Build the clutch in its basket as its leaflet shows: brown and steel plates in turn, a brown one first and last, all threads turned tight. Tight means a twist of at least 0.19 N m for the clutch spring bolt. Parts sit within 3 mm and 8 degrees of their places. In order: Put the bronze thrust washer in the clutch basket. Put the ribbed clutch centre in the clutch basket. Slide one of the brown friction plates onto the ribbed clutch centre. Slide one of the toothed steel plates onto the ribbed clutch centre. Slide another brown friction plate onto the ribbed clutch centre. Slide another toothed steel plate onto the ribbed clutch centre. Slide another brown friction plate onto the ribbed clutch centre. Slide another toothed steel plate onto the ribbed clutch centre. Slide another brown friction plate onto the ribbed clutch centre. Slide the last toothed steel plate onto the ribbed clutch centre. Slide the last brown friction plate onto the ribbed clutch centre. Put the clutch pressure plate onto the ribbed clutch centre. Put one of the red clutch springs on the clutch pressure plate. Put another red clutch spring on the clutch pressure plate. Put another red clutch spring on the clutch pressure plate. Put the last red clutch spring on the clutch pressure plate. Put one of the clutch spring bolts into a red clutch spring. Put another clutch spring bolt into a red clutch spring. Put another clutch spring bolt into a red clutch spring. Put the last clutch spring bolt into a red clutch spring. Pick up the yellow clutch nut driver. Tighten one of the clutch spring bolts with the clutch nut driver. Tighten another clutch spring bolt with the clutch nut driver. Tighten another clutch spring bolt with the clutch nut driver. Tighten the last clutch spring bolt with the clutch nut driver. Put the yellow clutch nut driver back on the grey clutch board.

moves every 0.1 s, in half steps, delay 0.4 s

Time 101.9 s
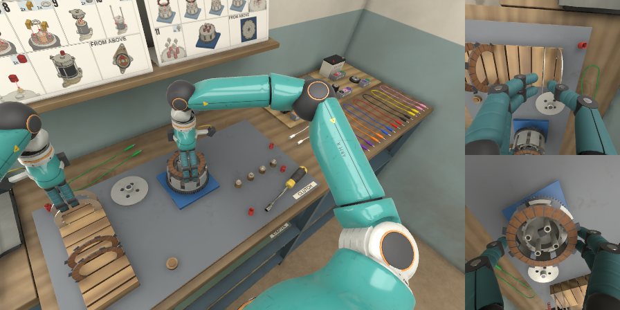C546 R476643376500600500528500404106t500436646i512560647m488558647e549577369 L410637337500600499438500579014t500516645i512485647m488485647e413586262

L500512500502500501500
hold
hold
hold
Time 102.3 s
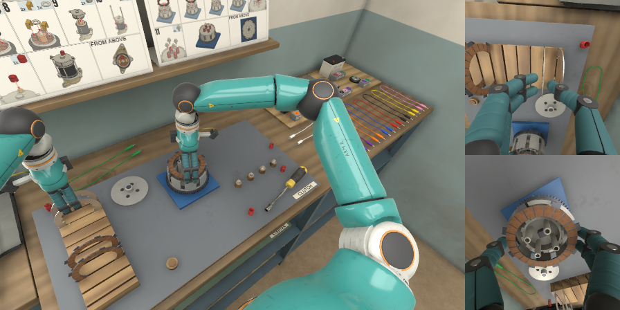C546 R476644376495600500527501404106t500436646i512560647m488558647e552577371 L410641337500600499438501579014t500516645i512485647m488485647e413587262

Rt500502500m500498500 Lt500495500i500506499m500505500
Rt500501500i500500501m500500501
Rt500498500i500502500m500502500 Lt500495500i500506500m500505500
Rt500497500i500503500m500503500 Lt500495500i500505500m500505500
Rt500496500i500504500m500504500 Lt500495500i500505500m500505500
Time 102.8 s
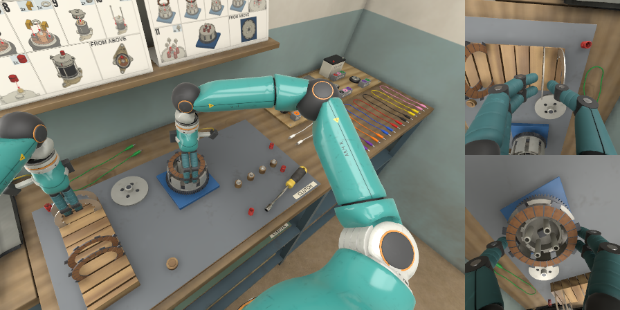C546 R476644376495600500527501404106t500436646i512560647m488558647e552577371 L410642337500600500438500579014t500516645i512485647m488485647e412588262

Rt500493500i500508500m500509500 Lt500495500i500505500m500505500
Ri500507500m500509500 Lt500498499i500502499m500502499
Lt500495496i500504497m500504497
Lt500492495i500506496m500506496
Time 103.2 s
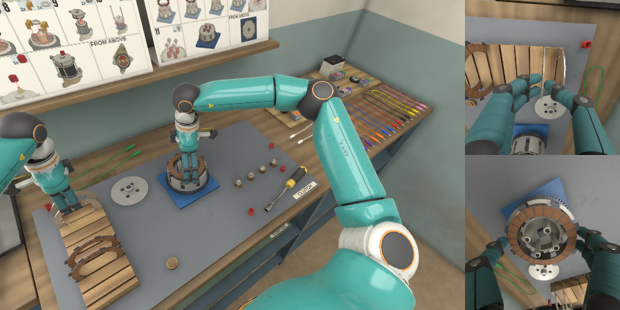C546 R476644376495600500527501404110t500434646i512562647m488560647e552577371 L410642337500600500438500579002t500510646i512491647m488491647e412588262

Lm500505497
R500492500 Li500506498m500505498
R500478500 L500496500
R500468500 L500488500
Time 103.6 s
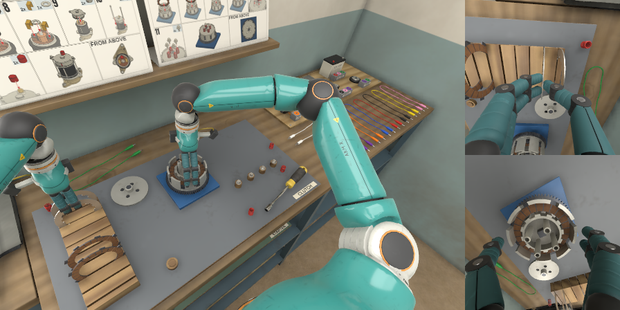C546 R476644376495600500527501404126t500427645i512570647m488570647e552577371 L410642337500600500438500579000t500508646i512493647m488493647e412588262

R500466500 L500476500
R500474500t500501500 L499466502
R500486500 L499456502
L500458500
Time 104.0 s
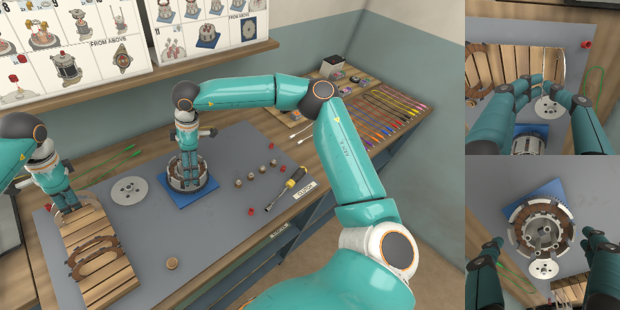C546 R476642376495600500527501404126t500427645i512571647m488571647e552576370 L410642337500600500438500579000t500508645i512493646m488493646e412588262

L500470500
L500484500
hold
hold
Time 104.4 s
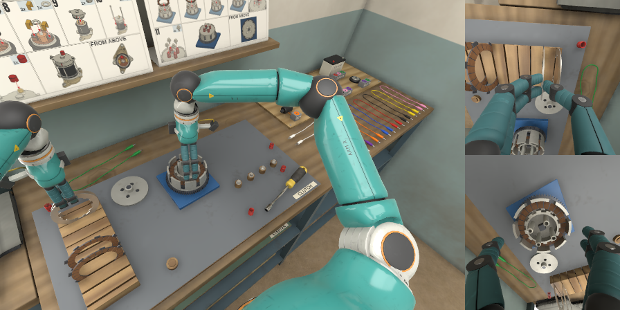C546 R476637376495600500527501404126t500428646i512571647m488571647e553574369 L410635338500600500438500579000t500508645i512493646m488493646e414585263

hold
Rt500497500i500503500m500503500 L511474509
L525450518501502498500e523470522
L536440523504508500500e524468520
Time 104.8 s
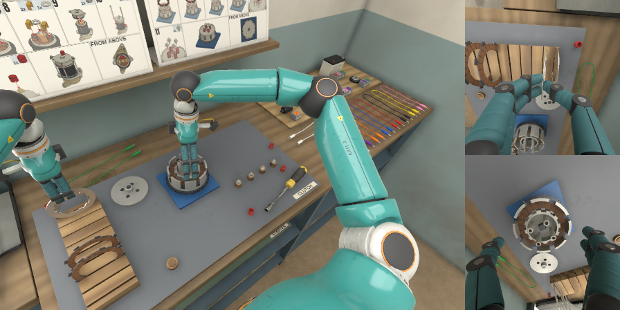C546 R476637376495600500527501404126t500428646i512571647m488571647e553574369 L410631338500600500438500579000t500508645i512494646m488493646e414584263

Rt500499500i500501500 L538448522509516500500
R500500500 L538464517516530499500
L534484511523540497500
L533494509526542496500
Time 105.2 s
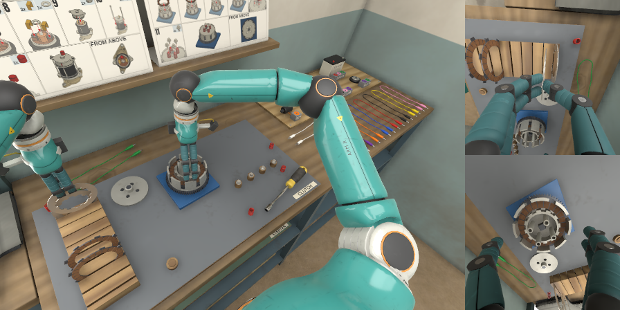C546 R475637376496600500527501404126t500426645i512573647m488573647e553574369 L413626339500600501439500579000t500508645i512494646m488493646e417581265

L535496509526544496500
L538496508526546496500
R500500500499500502500 L536496508527546495500
R496492494497496507500 L533494509527544495500
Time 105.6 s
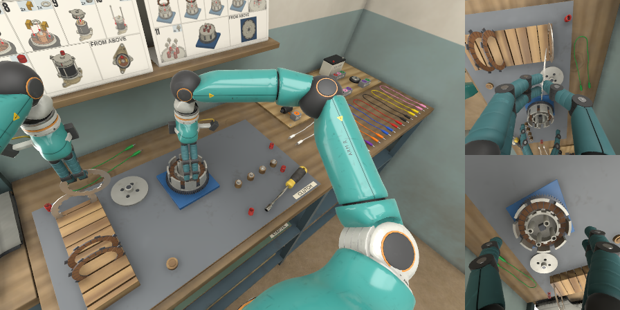C546 R476637376495600500527501404126t500425645i512574647m488574647e553574369 L421618343502599512456491589000t500508645i512494646m488493646e417578264

R492482490491492516500 L533496509526544496500
R488470483486486526500 L535496509526544496500
R483460479482480536500 L537496510526544496500
R481456474477476540500 L537496510526544496500
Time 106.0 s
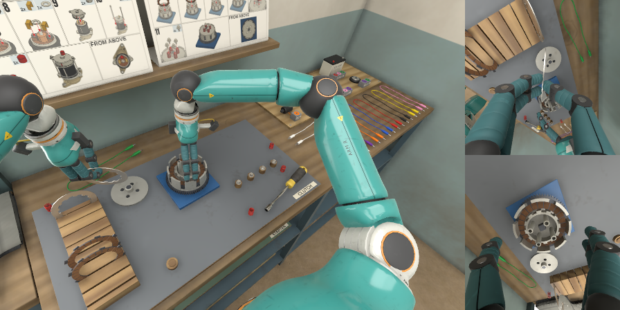C546 R476637376495600500527501404126t500425645i512574647m488574647e553575370 L429617346512595528488473596000t500508645i512494646m488493646e413581257

R479456473477476542500 L533498510526544496500e491522491
R478454475477478542500 L533498510526546496500e493522497
R477456474477478540500 L535496509526546496500
R477464474481480537500 L535496509524544496500
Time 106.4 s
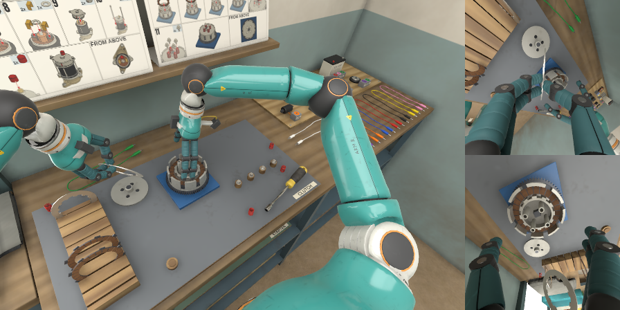C546 R472630372477597489537498407126t500425645i512574647m488574647e560576372 L438616348526588540518455587000t500508645i512494646m488493646e410586253

R476476476483482532500e511524509 L533498510524542496500
R475500478489488519500 L524498509520532496500
R475518478494496508500 L515498505512522497500
R480524482 L507500503507512499500
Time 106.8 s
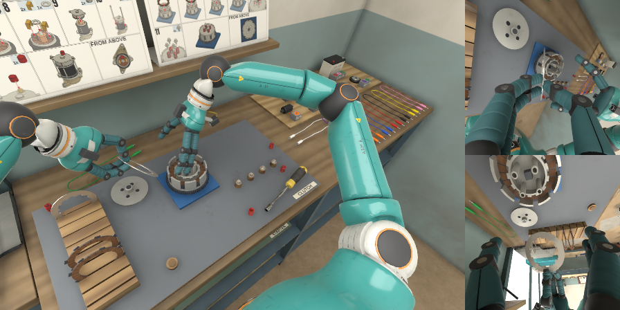C546 R467620366453582467554497416126t500425645i512574647m488574647e568582376 L446615350542579545543439566000t500508645i512494646m488493646e408591253

R485516489
R494510495
hold
hold
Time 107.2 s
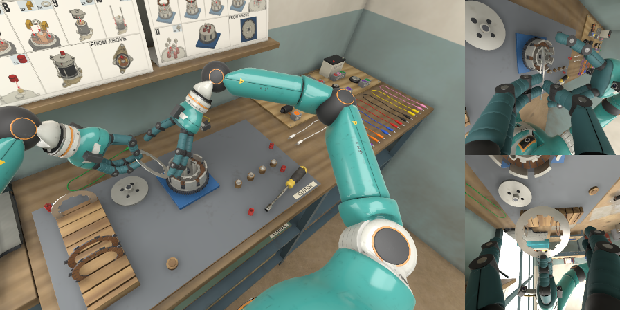C546 R462619361445571456562499421126t500425645i512574647m488574647e568586377 L451614352555571543555430545000t500508645i512494646m488493646e408596256

hold
R497506497500502504500t500505500i500495500m500496500
R494510493498502510500m500495500
R495510491496502509500t500505500
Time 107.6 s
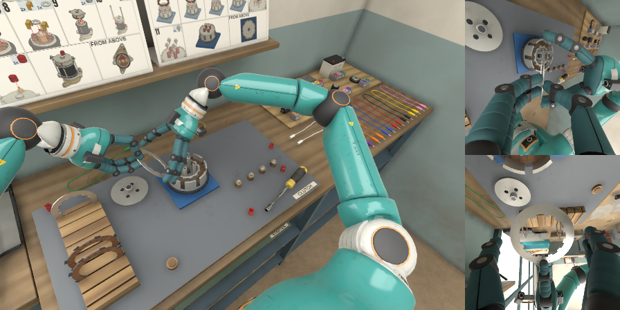C546 R460621359444571456561499421126t500425645i512574647m488574647e566587378 L452614352556571543556429543000t500508645i512494646m488493646e408596256

R496506494498502505500t500504500i500496500m500497500 Lt500493497i500507497
R497504497t500504500i500496500m500496500
Ri500496500
Rt500503500i500497500m500497500
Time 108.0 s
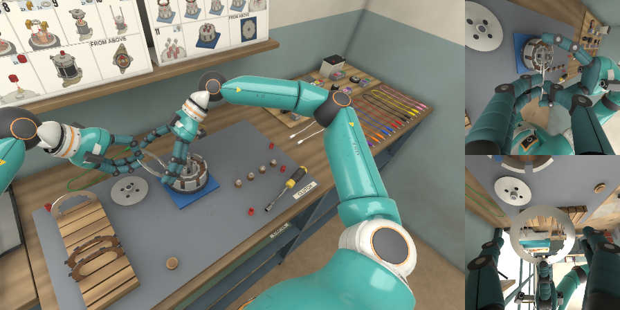C546 R459622358442568456561501420124t500429646i512570647m488570647e568588378 L452614352556571543556429543000t500508645i512494646m488493646e408596256

Ri500497500m500497500
Rt500503500i500497500m500497500
Ri500497499m500497499
Rt500503499i500497499m500497499
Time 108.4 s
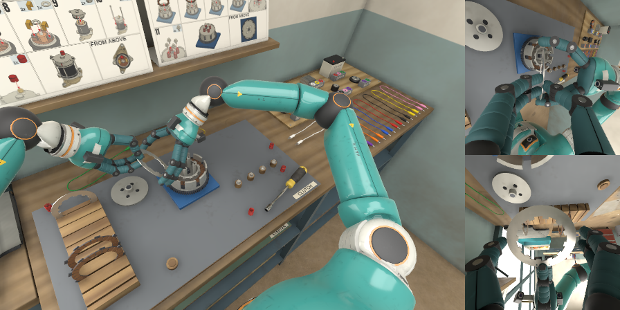C546 R459623358440567456560501420114t500434646i512565647m488565647e568589378 L452614352556571543556429543000t500508645i512494646m488493646e408596256

Rt500503500i500496500m500497500
Rt500503500i500495500m500495500
Rt500498500i500499500m500495500
Rt500502500i500499500m500499500
Rt500504501i500498500
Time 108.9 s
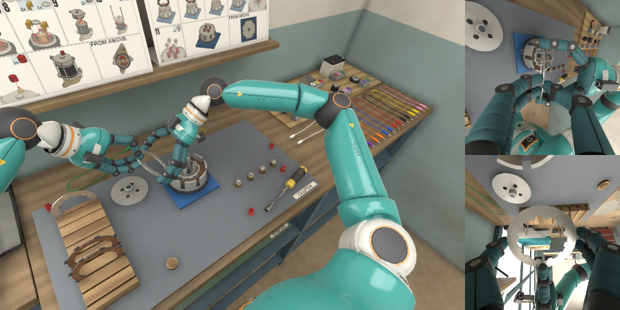C546 R459623358440567456560501420105t500438645i512560646m488560647e568589378 L452614352556571543556429543000t500508645i512494646m488493646e408596256

Rt500506501i500497500m500498500
hold
Ri500496501m500496501
hold
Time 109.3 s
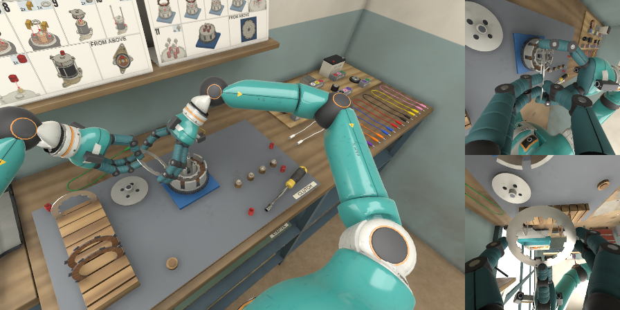C546 R459623358440567456560501420104t500437645i512559646m488559646e568589378 L452614352556571543556429543000t500508645i512494646m488493646e408596256

Lt500494498i500505498m500503499
Lt500498499i500502499m500501499
Lt500501500i500499500m500499500
Lt500502500i500498500m500498500
Lt500503500i500497500m500497500
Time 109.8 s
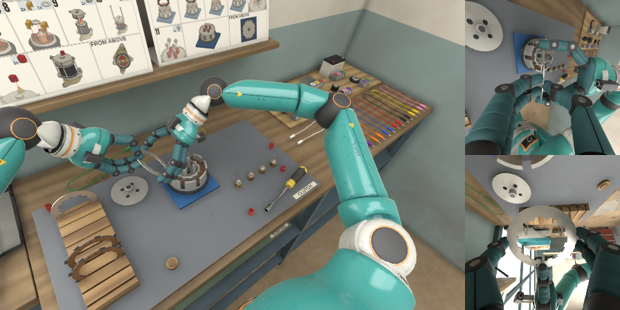C546 R459623358440567456560501420103t500439645i512558646m488559647e568589378 L452614352556571543556429543000t500508645i512494646m488493646e408596256

Lt500504500i500496500m500496500
Lt500505500i500494500m500495500
Lt500504500i500495500
Lm500497500
Li500498500
L499498497t500501500
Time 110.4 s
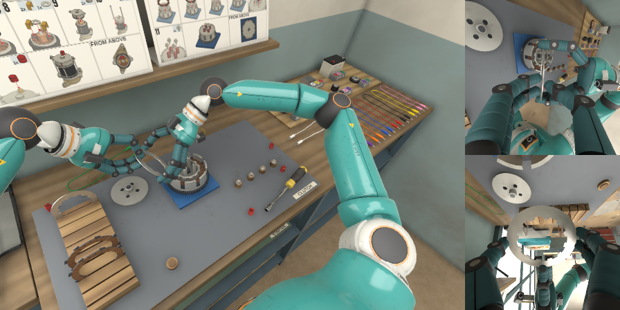C546 R459623358440567456560501420103t500438645i512558647m488559647e568589378 L452614352556571543556429543006t500512645i512490646m488489646e408596256

L491488491
L481478483497496501500
R505502504504498495500 L476480470491484500500
R510504511509496489500 L477490459484472501500
R521508523522492477500 L479506449476458504500
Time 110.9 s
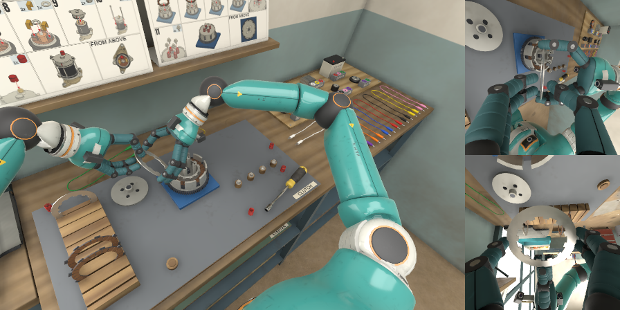C546 R459623358440567456560501420103t500438645i512558647m488559647e568589378 L452614352556571543556429543013t500516645i512485646m488486646e408596256

R531514534534488465500 L484518444469446506500
R537516543540484456500 L487522441465442504500
R540520547543482454500 L487522441465442504500
R541520545543484454500 L484524444465442504500e506470472
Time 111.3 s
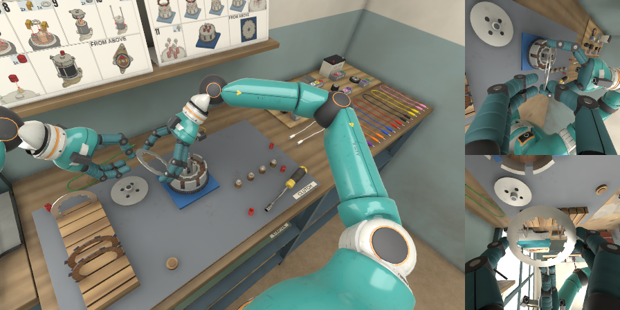C546 R460624359443570457561502421103t500438645i512558647m488559647e568588378 L447610346551574545551433554014t500516645i512485646m488485646e407593250

R539522544542484455500 L484524444465442504500e507472479
R531528534534486465500 L486522443467442505500e507478485
R521536523522492475500 L486524443465442504500e506482492
R510544511513496486500 L485524445465440504500
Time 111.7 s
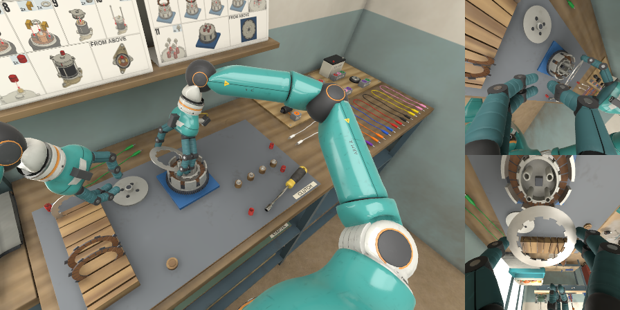C546 R468628368471593476570503429103t500438645i512558647m488559647e559580374 L443615333530586542524451584014t500516645i512485646m488485646e406587239

R503548503504498495500e495508502 L485524447465442504500
R500540500 L485526447467444505500
R501526498 L487528452470448504500
R501512498 L490538465477462503500
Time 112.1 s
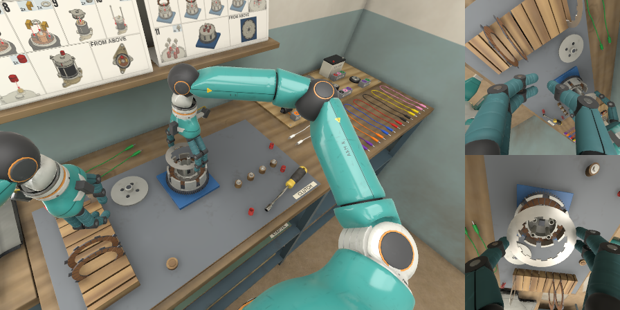C546 R475634376498600498577500436103t500438645i512558647m488559647e551577370 L439621321511596527485474595014t500516645i512485646m488485646e408582236

L494544480486478502500
L497540492
L501530498498498499500
hold
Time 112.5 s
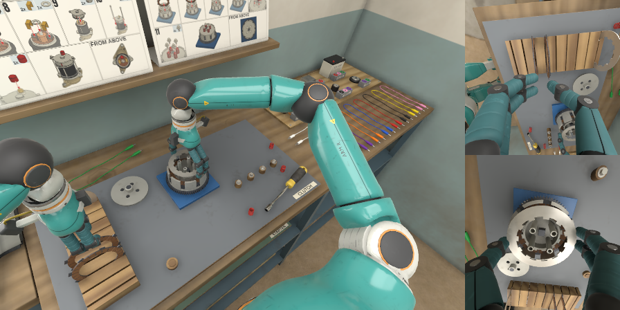C546 R476643376500600500578500437103t500438645i512558647m488559647e550579371 L436627309501600506447495584014t500516645i512485646m488485646e408580236

L500504500
hold
hold
R500506500 L500508500
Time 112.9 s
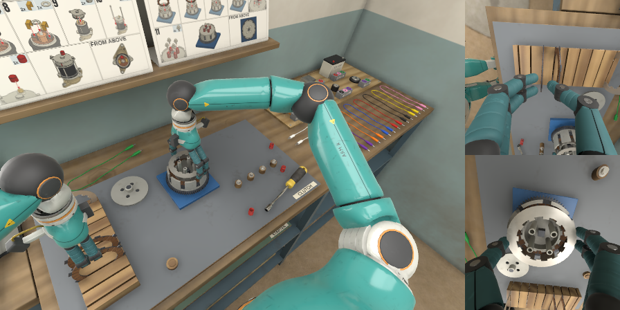C546 R476643376500600500578500437103t500438645i512558647m488559647e550579371 L435635306500600500438500579014t500516645i512485646m488485646e407582236

R499510502 L500516500
R499508502498500499500 L500520500
L501522498502500501500
L501518498
L500512500
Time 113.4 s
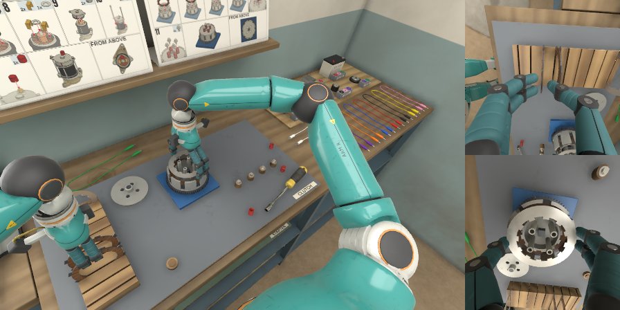C546 R476643376500600500578500437103t500438645i512558647m488559647e550579371 L435636306500600500438500579014t500516645i512485646m488485646e407583236

hold
L500502500
hold
hold
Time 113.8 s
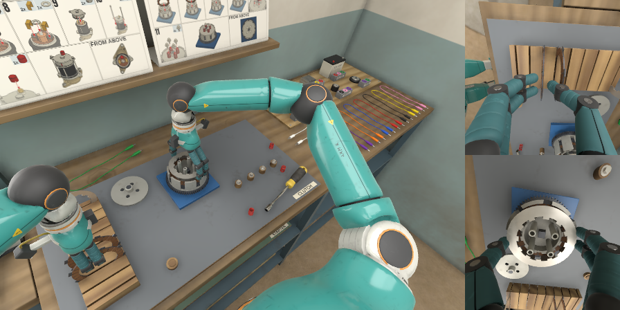C546 R476645377500600499578499437103t500438645i512558647m488559647e550580371 L435640306500600500438500579014t500516645i512485646m488485646e407585236

Rt500503500i500497500m500498500 Lt500496500i500504500m500503500
Rt500501500i500499500m500499500 Lm500504500
Rt500499500i500501500m500501500 Lt500495500i500505500
Rt500498500i500502500m500502500 Lt500495500i500505500m500504500
Rt500497500i500504500m500504500 Lt500496500i500505500m500504500
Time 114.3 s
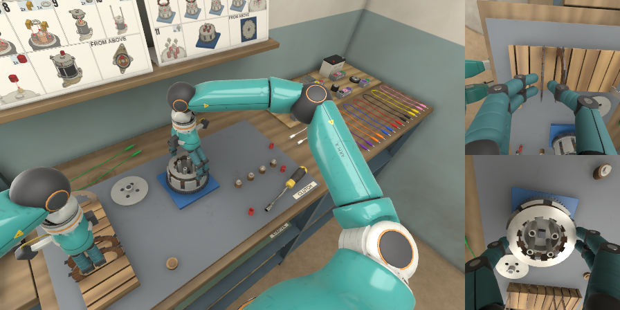C546 R476644376500600499578499437103t500438645i512558647m488559647e550580371 L435641306500600500438500579014t500516645i512485646m488485646e407585236

Rt500496500i500505500m500505500 Lt500495500i500505500m500504500
Rt500492500i500511500m500510500 Lt500501500i500501500m500504500
Lt500499499i500502499m500501500
Lt500495498i500504498m500502499
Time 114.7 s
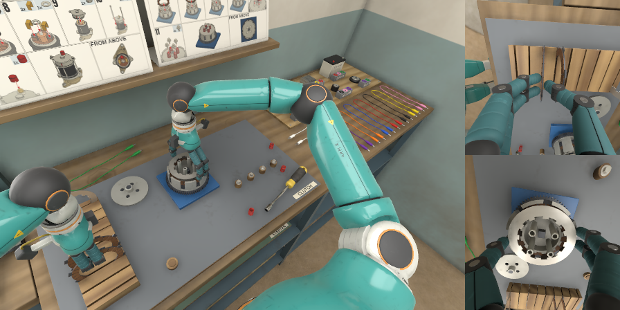C546 R476644377500600499578499437107t500436645i512560647m488560647e550580371 L435641306500600500438500579003t500510645i512491647m488490646e407585236

Lt500491496i500506497m500503498
Lt500490496i500507497m500505497
hold
R500498500
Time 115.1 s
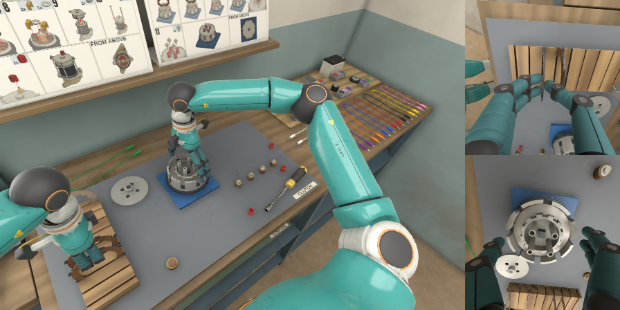C546 R476644377500600499578499437125t500428645i512571646m488570647e550580371 L435641306500600500438500579001t500510646i512492647m488492647e407585236

R500486500 L500498500
R500472500 L500494500
R500466500 L500482500
R500468500 L500470500
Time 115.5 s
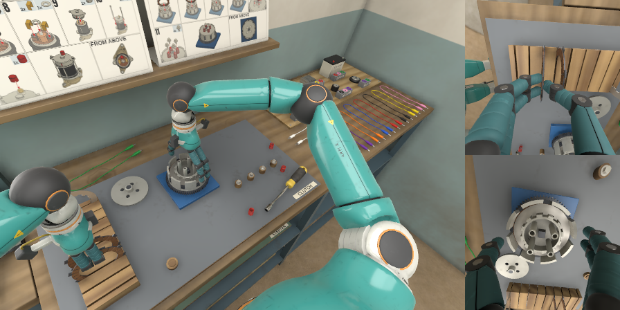C546 R476644377500600499578499437126t500428645i512571646m488571647e550580371 L435641306500600500438500579000t500508645i512493646m488492646e407585236

R500480500 L500460500
L500458500e507480499
L500466500
R500500500 L500478500
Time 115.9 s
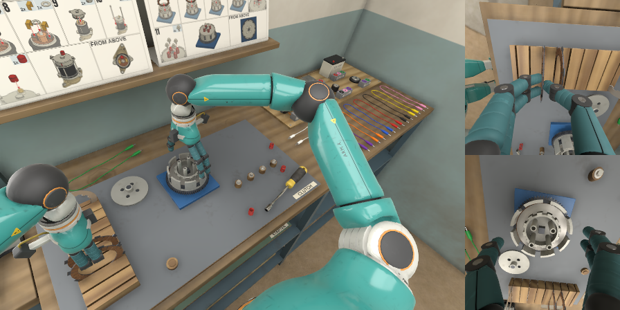C546 R476639377500600499578499437126t500428645i512571646m488571647e550578370 L435639306500600500438500579000t500508645i512493646m488492646e407584236

L500490500
hold
hold
Rt500497500i500503500m500503500 L513474510
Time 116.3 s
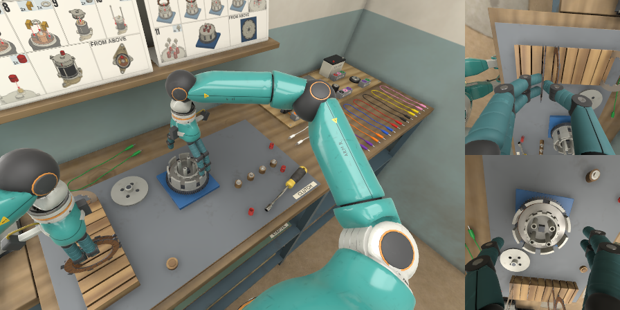C546 R476637376500600499578499437126t500428645i512571646m488571647e550577370 L435631306500600500438500579000t500508645i512493646m488492646e408581235

L524448520
L534428526
L539422531500502500500
L535434534505510498500
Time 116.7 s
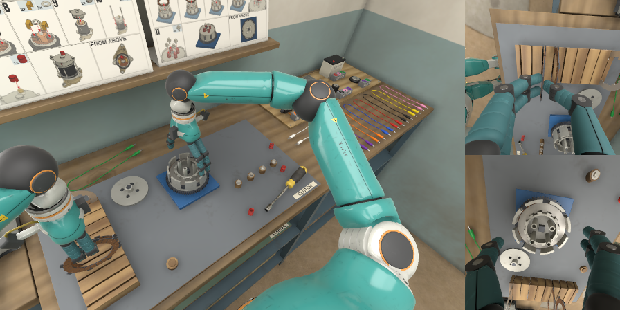C546 R476637376500600499578499437126t500428645i512572646m488571647e550577370 L435630306500600500438500579000t500508645i512493646m488492646e408581236

L525454536512518499500
L515476535519530498500e506494507
L509496537523540497500e496506494
L507504538526544496500e491514491
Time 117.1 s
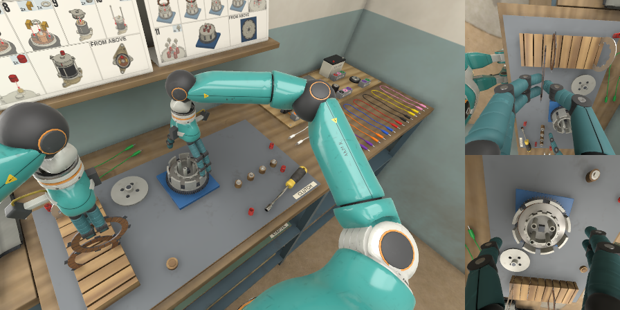C546 R476637376500600499578499437126t500425645i512574646m488574647e550577370 L443614312500600501440499580000t500508645i512493646m488492646e412575244

L505506537526544496500
R500500500 L505506537526544496500
R500500500499500502500 L505506537526544496500
R497492497495502506500 L505506537526544496500
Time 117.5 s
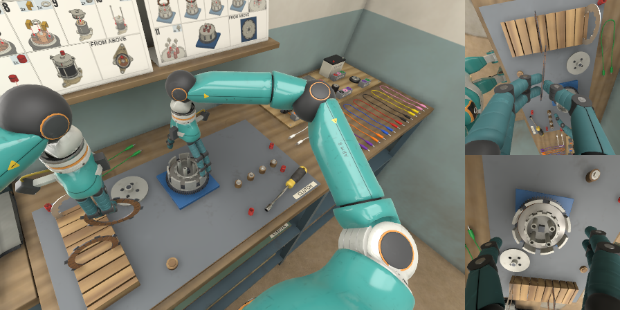C546 R476637376500600499578499437126t500425645i512574646m488574647e550578370 L446610320504599515461488591000t500508645i512493646m488492646e413573247

R493484490488504512500 L504506539526544496500
R486470483479508521500 L504506539526544496500
R481460478471512531500 L506506540526544496500
R479456473466514535500 L506506540526544496500
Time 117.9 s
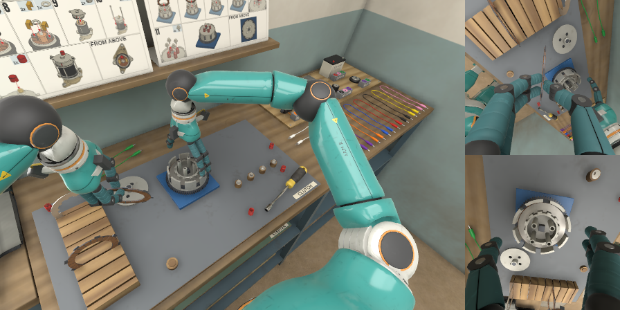C546 R476637376499600499577500437126t500425645i512574646m488574647e550577370 L448611329514594530492470595000t500508645i512493646m488492646e411578245

R479454473466514535500 L506506540526544496500
R477452472466514537500 L504508539528544497500
R477454472466514537500 L504508539528544497500
R477464472467512533500e539518511 L506506540526544496500
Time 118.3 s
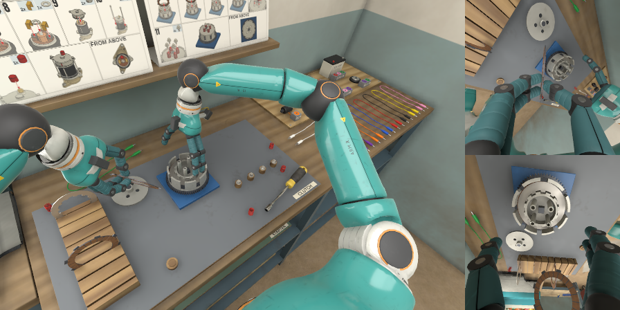C546 R472630372481597482573502431126t500425645i512574646m488574647e556579372 L449612338529587541521453585000t500508645i512493646m488492646e408585246

R477476474472510527500 L505504537524542496500e503530532
R474498475484506517500 L503504528519532498500e504522526
R475518478492502507500 L502504519513520500500e503512517
R480522480 L502502510507510499500e501508507
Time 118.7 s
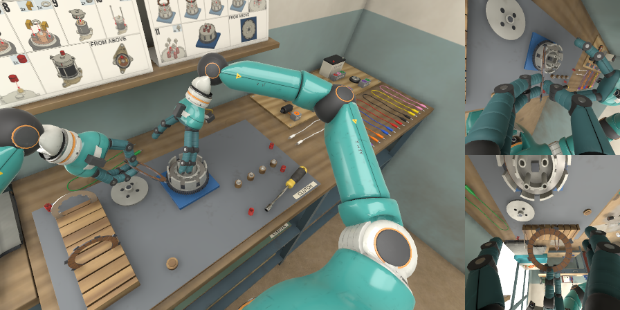C546 R467619365454581463565502424126t500425645i512574646m488574647e566583376 L451613347545577545545437563000t500508645i512493646m488492646e407592250

R487518490
R494508495
hold
R500500500
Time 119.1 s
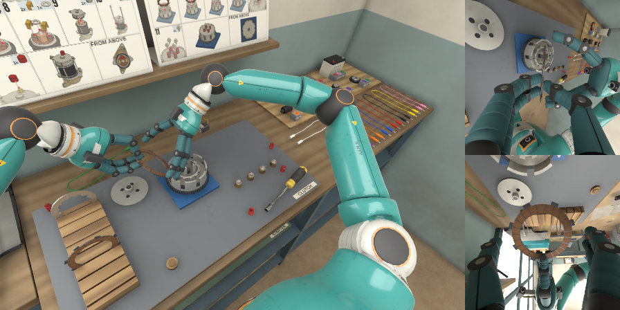C546 R461619360444571456562500421126t500425645i512574646m488574647e568586377 L452614352555571544555429544000t500508645i512493646m488492646e408597256

hold
Rt500505500i500495500m500496500
R497504497501504503500t500506500m500495500
R494510495500506504500t500506500i500495500m500495500
R495508496t500505500i500495500m500496500
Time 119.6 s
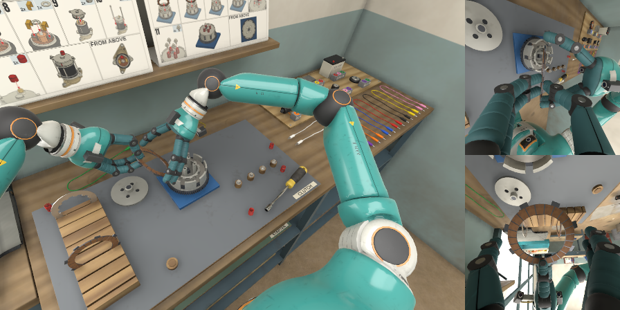C546 R460621359444570456562500421126t500425645i512574646m488574647e567586377 L452614352556570544555429544000t500508645i512493646m488492646e408598257

R496504498499502502500i500495500m500496500
R498502499t500503500i500496500m500496500
Rt500502500i500496500m500496500
Rt500503500i500496500m500496500
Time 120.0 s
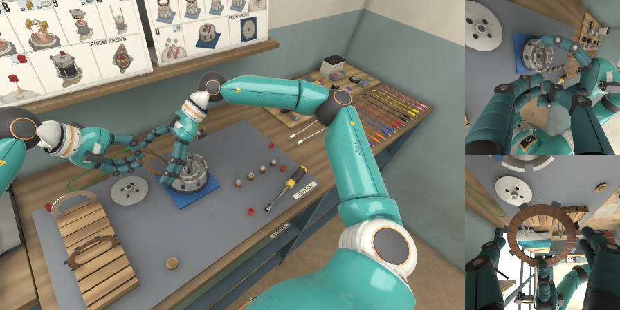C546 R459622358442569458560501420120t500431645i512568647m488568647e567587377 L452614352556570544555429544000t500508645i512493646m488492646e408598257

Rt500503500i500496500m500496500
Rt500501500i500496500m500496500
Rt500498500i500501500m500496500
Rm500496500
Rm500496500
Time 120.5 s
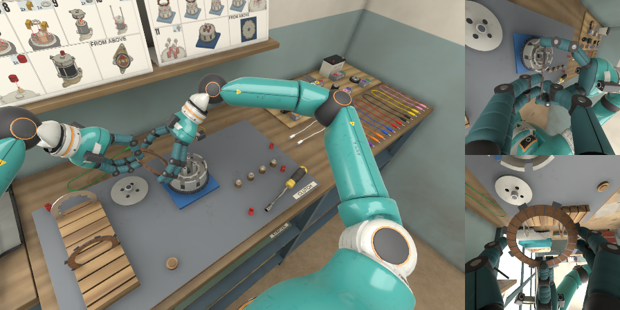C546 R459622358441569458559502419109t500436645i512561647m488562647e568587378 L452614352556571544555429544000t500508645i512493646m488492646e408598257

Rm500501500
Rt500506501i500497500m500498500
Rt500507501
hold
Rm500496501
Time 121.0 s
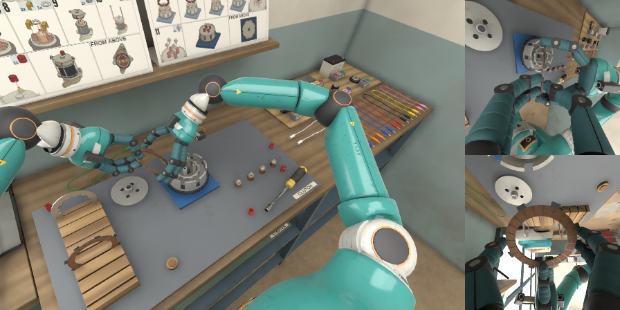C546 R459623358441569458559502419109t500434645i512562647m488558647e568587378 L452614352556570544555429544000t500508645i512493646m488492646e408598257

hold
Ri500498501 Lt500495498i500505498m500505499
Lt500498499i500502499m500502499
Lt500501500i500499500m500499500
Lt500502500i500498500m500498500
Lt500503500i500497500m500496500
Lt500504500i500496500m500495500
